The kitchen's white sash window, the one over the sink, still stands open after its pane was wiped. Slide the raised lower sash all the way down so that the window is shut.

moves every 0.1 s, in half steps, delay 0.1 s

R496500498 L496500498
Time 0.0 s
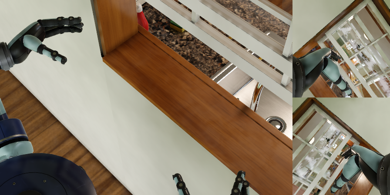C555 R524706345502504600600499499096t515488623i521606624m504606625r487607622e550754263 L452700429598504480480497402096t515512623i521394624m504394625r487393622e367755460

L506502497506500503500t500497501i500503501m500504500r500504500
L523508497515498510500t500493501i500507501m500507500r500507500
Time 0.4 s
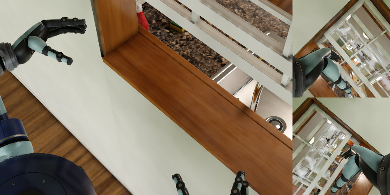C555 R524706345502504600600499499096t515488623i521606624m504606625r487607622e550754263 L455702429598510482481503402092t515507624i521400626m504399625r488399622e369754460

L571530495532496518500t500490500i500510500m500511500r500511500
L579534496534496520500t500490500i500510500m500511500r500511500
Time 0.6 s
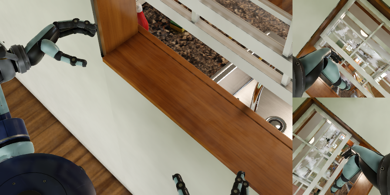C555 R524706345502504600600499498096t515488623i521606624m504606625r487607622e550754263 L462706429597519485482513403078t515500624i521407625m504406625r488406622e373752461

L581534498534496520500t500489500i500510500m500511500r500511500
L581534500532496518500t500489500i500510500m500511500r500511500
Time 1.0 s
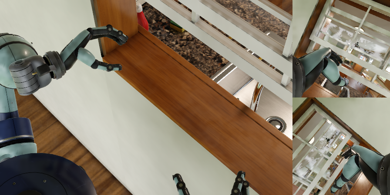C555 R524706345502504600600499498096t515488623i521606624m504606625r487607622e550754263 L480714430593536494481535408052t515487624i521420626m504420625r488420622e385748463

L582532502534494518500t500490500i500505500m500505500r500505500e572490505
L584532503532496518500t500498500i500505500m500505500r500505500e574496505
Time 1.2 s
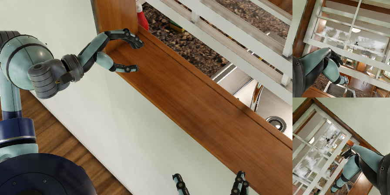C555 R524706345502504600600499499096t515488623i521606624m504606625r487607622e550754263 L490718430590544502480545413039t515481624i521427626m504427625r488427622e391745463

L584528507532496520500t500497500i500504500m500503500r500503500e574496501
L584528509532496520500t500497499i500504499m500502499r500503500e573498499
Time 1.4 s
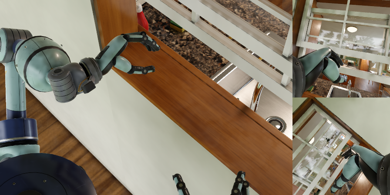C555 R524706345502504600600499499096t515488623i521606624m504606625r487607622e550754263 L499722431586550508477553419034t515478624i521429626m504429625r488428622e398743462

L583526511534496518500t501483496i500510498m500505499e573500497
L583524513534496518500t500499500i500501500m500501500e571502495
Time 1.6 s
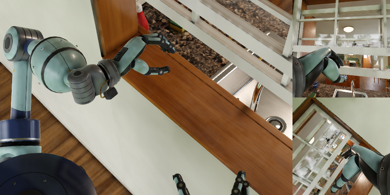C555 R524706345502504600600499498096t515488623i521606624m504606625r487607622e550754263 L508725433582555516474561425029t515476624i521432625m504431625r488430622e405742461

L581522516532496518500t500494499i500504500m500502500e568502491
L574518518532496518500t499507502i500495501m500498501e562502490
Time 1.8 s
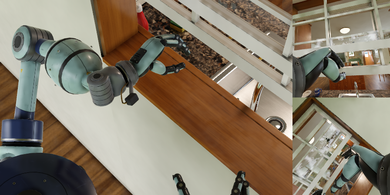C555 R524706345502504600600499498096t515488623i521606624m504606625r487607622e550754263 L518728435578558525470568433022t515470623i521435625m504433625r488431622e412740460

L564512518534496518500e556500487
L554508517534496518500
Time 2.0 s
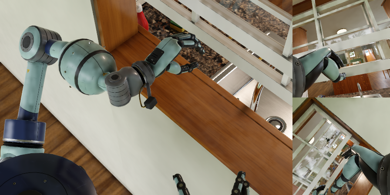C555 R524706345502504600600499498096t515488623i521606624m504606625r487607622e550754263 L526731438573560533466574442024t515472624i521434625m504432625r488431622e418739459

L542504515528496516500
L529500512523496513500
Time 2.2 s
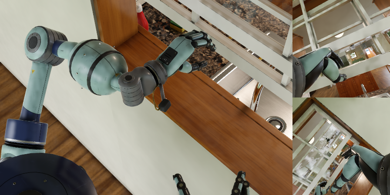C555 R524706345502504600600499498096t515488623i521606624m504606625r487607622e550754263 L531732441568561542461578451029t515475624i521431625m504431626r488431622e422738457

L515498506515498508500
L504498501508500503500
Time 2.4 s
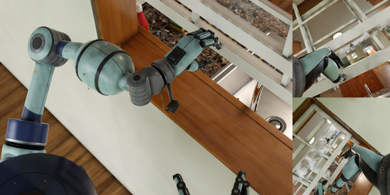C555 R524706345502504600600499499096t515488623i521606624m504606625r487607622e550754263 L534732442564560547458579456029t515475624i521431625m504431626r488431622e425737455

hold
hold
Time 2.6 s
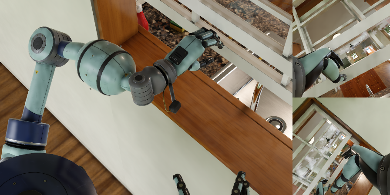C555 R524706345501504600600499499096t515488623i521606624m504606625r487607622e550754263 L535732443564560548457580458029t515475624i521431625m504431626r488431622e425737455

hold
hold
L497498496
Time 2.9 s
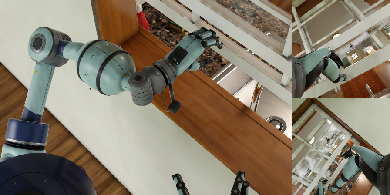C555 R524706345501504600600499499096t515488623i521606624m504606625r487607622e550754263 L535732443564560548457580458029t515475624i521431625m504431626r488431622e425737455

L495496493
hold
hold
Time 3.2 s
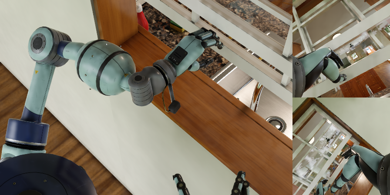C555 R524706345501504600600499499096t515488623i521606624m504606625r487607622e550754263 L535732442564560548457580458029t515475624i521431625m504431626r488431622e425737455

hold
hold
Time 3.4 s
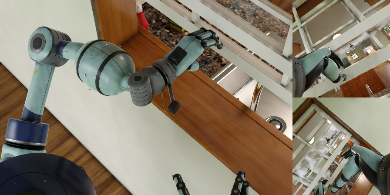C555 R524706345501504600600499499096t515488623i521606624m504606625r487607622e550754263 L534732442564560548457580458029t515475624i521431625m504431626r488431622e425737455

L511504509
L524508521498498500500
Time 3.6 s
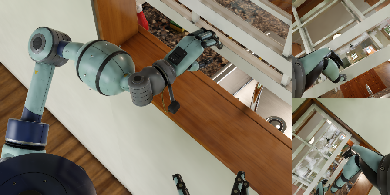C555 R524706345501504600600499499096t515488623i521606624m504606625r487607622e550754263 L535732442564560548457580458029t515475624i521431625m504431626r488431622e425737455

L524512521e524518503
L516512514500500500500
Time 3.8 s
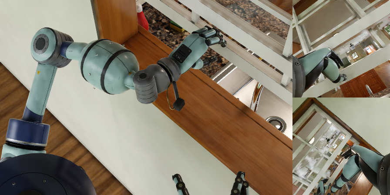C555 R524706345502504600600499499096t515488623i521606624m504606625r487607622e550754263 L538733445564560548458579457029t515475624i521431625m504431626r488431622e427738455

L507512507
L500518502
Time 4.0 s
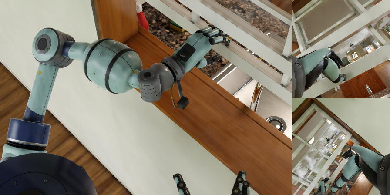C555 R524706345502504600600499499096t515488623i521606624m504606625r487607622e550754263 L540735447564560548457579457029t515475624i521431625m504431626r488431622e427739455

L498528498
L500544500
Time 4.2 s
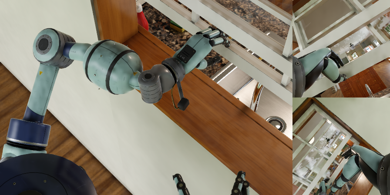C555 R524706345501504600600499499096t515488623i521606624m504606625r487607622e550754263 L540736447564560548458580457031t515475624i521430626m504428626r488430622e428740456

L504570502i500502500m500505499e516536516
L507596507i500505499m500509498r500505499e518544520
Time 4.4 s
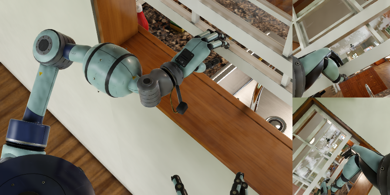C555 R523706344501504600600499499096t515488623i521606624m504606625r487607622e550754263 L539739446565558549459581458035t515475624i521426626m504424627r487426622e428741457

L507612507i500507499m500511498r500506499e521554523
L507622507493500505500i500508499m500512498r500507499e525562523
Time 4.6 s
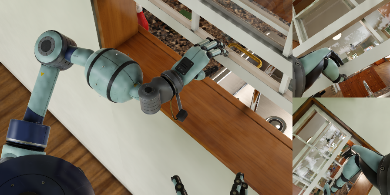C555 R523706344502504600600499499096t515488623i521606624m504606625r487607622e550754263 L539748446565558549459581458035t515475624i521427626m504425626r487427622e428744459

L507626505m500512498e525564521
L505624505i500507499m500512497r500506499e524564519
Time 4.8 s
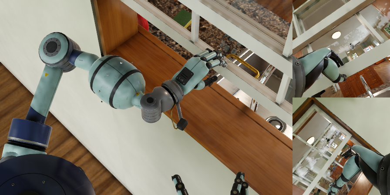C555 R523706344502504600600499499096t515488623i521606624m504606625r487607622e550754263 L539759447565558549459581458032t515475624i521429626m504427626r487429622e430749461

L506624503m500512497r500505499e526568517
L506624503i499506499e526568515
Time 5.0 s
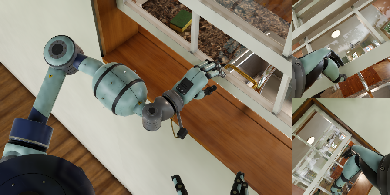C555 R523706344501504600600499499096t515488623i521606624m504606625r487607622e550754263 L539770447565558549459581458031t515475624i521431626m504428626r487430622e431754462

L504624502495500507500m500512497e525570513
L504622501m500512497e525568509
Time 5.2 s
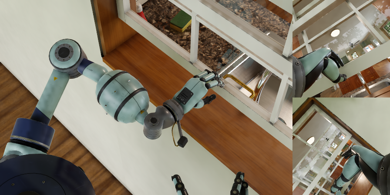C555 R523706344502504600600499499096t515488623i521606624m504606625r487607622e550754263 L540781447565559549459581458030t515475625i521432625m504429626r487431621e433759464

L504618501i500504499e523566507
L502610500m500512497e519566507
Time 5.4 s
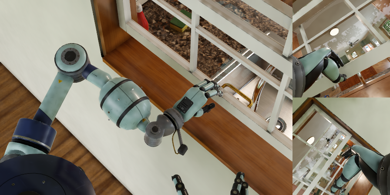C555 R523706344502504600600499499096t515488623i521606624m504606625r487607622e550754263 L540792447564559549458580457029t515475625i520433625m504430625r487432621e435765465

L502594500e518554502
L502580500i500503499r501502500
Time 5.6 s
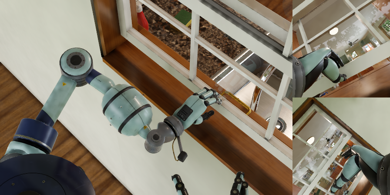C555 R523706345501504600600499499096t515488623i521606624m504606625r487607622e550754263 L540802447564560549458580457029t515475624i521433625m504430626r487432621e437771465

L502562500495500505500i500502499r501501500
L502550500
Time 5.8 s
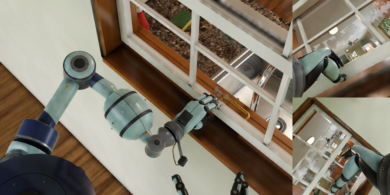C555 R523706344501504600600499499096t515488623i521606624m504606625r487607622e550754263 L540808447564560549458580457028t515475624i521433625m504431626r488433621e438775465

L502540500i500501500m501511497r500499500
L504534502
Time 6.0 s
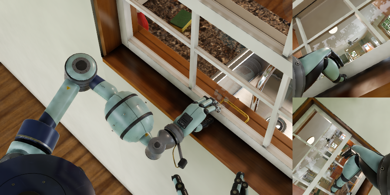C555 R523706344501504600600499499096t515488623i521606624m504606625r487607622e550754263 L540811447563560548457580457028t515475624i521433625m504431626r488433621e439777465

Li501500500m501512496
hold
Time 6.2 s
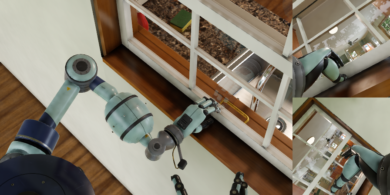C555 R523706344501504600600499499096t515488623i521606624m504606625r487607622e550754263 L539811447564560549458580457030t515475624i521432625m504429626r488432621e439778465

Lm500514496r499500500
hold
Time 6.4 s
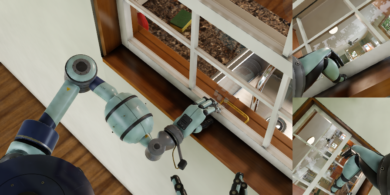C555 R523706344501504600600499499096t515488623i521606624m504606625r487607622e550754263 L539811447564560549458580457030t515475624i522432625m504429625r488431621e439778465

L504522501t500502500i500499500m500512497r500498500
L498504498t500506500i499495500m500508497r500493500e500494500
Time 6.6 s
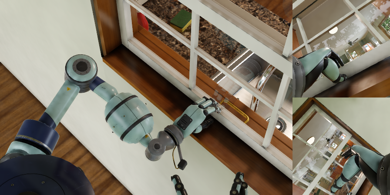C555 R523706344501504600600499499096t515488623i521606624m504606625r487607622e550754263 L539811447564560549458580457030t515475624i522431625m504429625r487431621e439778465

L489482495t500509500i499490501m500504498r500490500
L473454487t500511500i499487500m501499498r500488500
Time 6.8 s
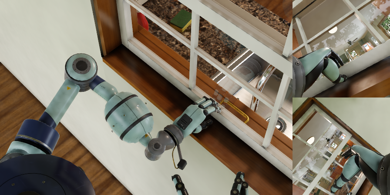C555 R524706345502504600600499499096t515488623i521606624m504606625r487607622e550754263 L539811446563561548456579457034t515479625i521428625m504431625r487427622e439777465

L456432478t500511500i500488500m500487501r500489500e475470507
L443430473498500500500t501511500i500490500m500481502r500490500e469466508
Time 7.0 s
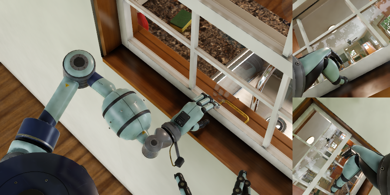C555 R525706345501504600600499499096t515488623i521606624m504606625r487607622e550754263 L536805445562562547456578456046t514485625i521419625m504430624r487419622e437775466

L435436472t501511500i500490500m500481501r500490500e465466508
L431446475t500510500i500491500m500485500r500491500e461474509
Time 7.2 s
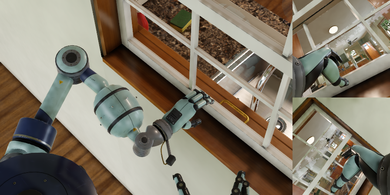C555 R524706345501504600600499499096t515488623i521606624m504606625r487607622e550754263 L530798442563562547456578455062t515492625i521413626m504417625r487413622e433770467

R500498500 L432454477e461480509
L438464480m500496500e465484508
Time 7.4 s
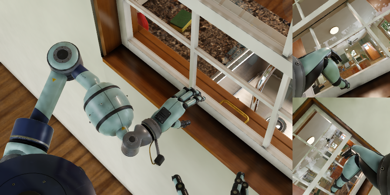C555 R524706344501504600600499499096t515488623i521606624m504606625r487607622e550754263 L522792440563562547456578456076t515499625i521407625m504408625r487407622e429766467

L444474481e469488506
L456478484
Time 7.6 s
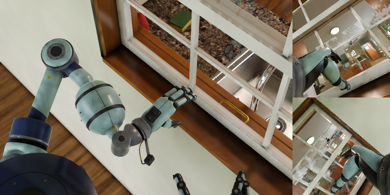C555 R524706345501504600600499499096t515488623i521606624m504606625r487607622e550754263 L516789438563562547456578455080t515500625i521406625m504406625r487405622e425764468

L470484486
hold
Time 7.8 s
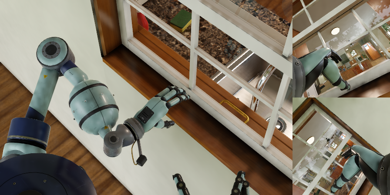C555 R524706345501504600600499499096t515488623i521606624m504606625r487607622e550754263 L511787437563562547456578455080t515501625i521406625m504406625r487405622e423762468

L496498498
hold
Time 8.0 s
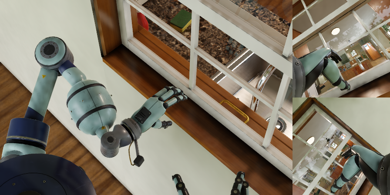C555 R524706345501504600600499499096t515488623i521606624m504606625r487607622e550754263 L511786436563562547456578455080t515501625i521406625m504406625r487405622e422761468

hold
hold
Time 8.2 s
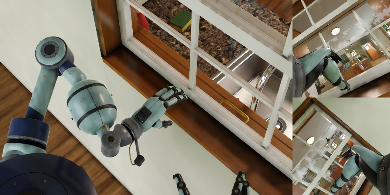C555 R524706345501504600600499499096t515488623i521606624m504606625r487607622e550754263 L511787437563562547456578455080t515501625i521406625m504406625r487405622e422761468

hold
hold
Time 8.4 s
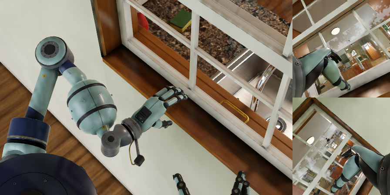C555 R524706345501504600600499499096t515488623i521606624m504606625r487607622e550754263 L511787437562562547456578455080t515501625i521406625m504406625r487405622e422762468

hold
hold
hold
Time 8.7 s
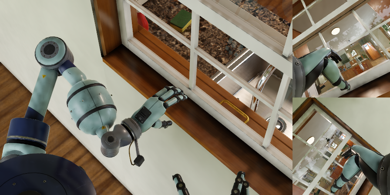C555 R524706345501504600600499499096t515488623i521606624m504606625r487607622e550754263 L511787437563562547456578455080t515501625i521406625m504406625r487405622e422762468

hold
hold
